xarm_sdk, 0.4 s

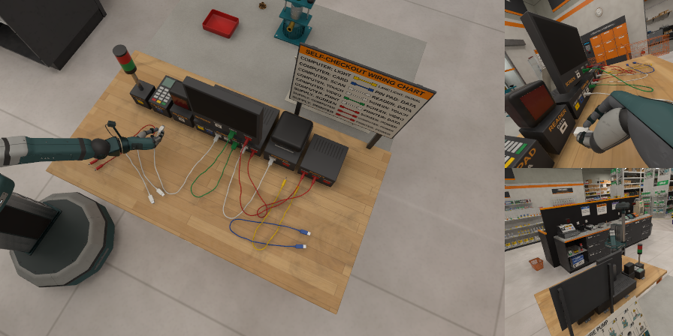R 558 634 934, -1 87 -49, 100 0 -2, 3, tips 16 35 124, 15 60 125, 7 45 62. Base. Camera 1163 276 2088, -15 31 -94, 90 44 0
arm.set_servo_cartesian([557.7, 634.3, 933.5, -177.5, -60.4, 87.6])
arm.set_gripper_position(23)
arm.move_thumb(16.1, 34.9, 123.8)
arm.move_index(15.5, 60.4, 125.3)
arm.move_middle(6.9, 44.7, 62.3)
base.move(0.0, 0.0, 0.0)

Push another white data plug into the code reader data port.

arm.set_servo_cartesian([593.6, 672.5, 905.9, -177.5, -59.0, 87.7])
arm.set_gripper_position(1)
arm.move_thumb(17.0, 48.1, 119.6)
arm.move_index(17.5, 46.2, 120.7)
arm.move_middle(6.8, 45.0, 63.1)
base.move(-0.1, 0.0, 0.0)
